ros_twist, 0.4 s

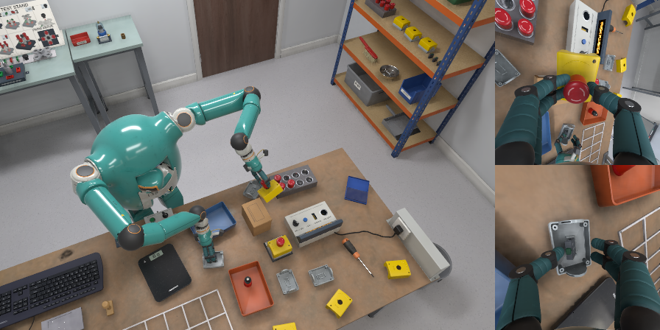R 488 -5 49, 45 -12 -89, 69 -59 42, 40, tips 0 -29 146, 12 28 147, -12 28 147. L 474 330 266, 56 13 -82, 82 -23 52, 23, tips 0 21 145, 12 -19 145, -12 -21 146. Base. Camera 1026 -319 1564, -42 41 -81, 69 72 1

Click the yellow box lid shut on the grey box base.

right_twist: {linear: {x: 0.016, y: -0.011, z: -0.002}, angular: {x: 0.00, y: 0.00, z: 0.00}}
right_gripper: {position: 0.040}
right_thumb: {thumb_x: 0.000, thumb_y: 0.000, thumb_z: 0.000}
right_index: {index_x: 0.000, index_y: 0.000, index_z: 0.000}
right_middle: {middle_x: 0.000, middle_y: 0.000, middle_z: 0.000}
left_twist: {linear: {x: 0.000, y: 0.000, z: 0.000}, angular: {x: 0.00, y: 0.00, z: 0.00}}
left_gripper: {position: 0.008}
left_thumb: {thumb_x: 0.000, thumb_y: 0.000, thumb_z: 0.000}
left_index: {index_x: 0.000, index_y: 0.000, index_z: 0.000}
left_middle: {middle_x: 0.000, middle_y: 0.000, middle_z: 0.000}
cmd_vel: {linear: {x: 0.000, y: 0.000}, angular: {z: 0.000}}
